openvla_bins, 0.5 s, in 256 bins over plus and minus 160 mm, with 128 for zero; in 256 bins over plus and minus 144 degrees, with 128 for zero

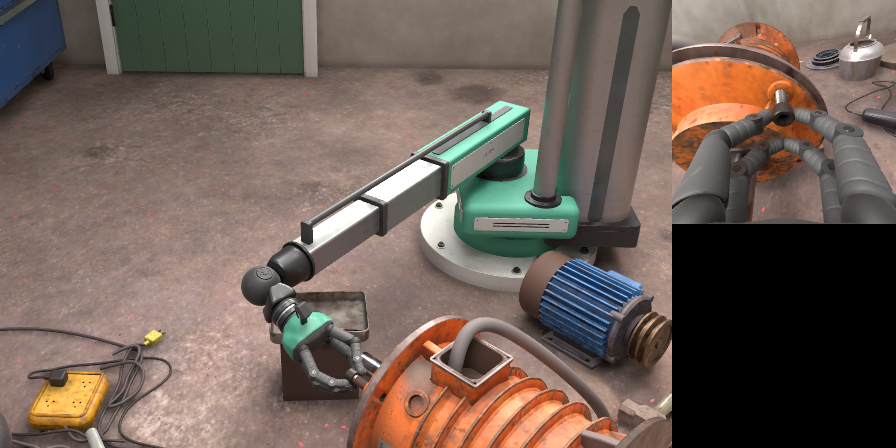R 25 265 1351, 66 62 -43, -75 52 -40, 19, tips 18 -17 146, 18 17 146, -18 6 143, -18 -6 143. Camera 1184, -1 -86 -51

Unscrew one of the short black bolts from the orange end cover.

119 130 118 97 100 148 4 128 131 127 128 124 126 128 125 126 128 131 126
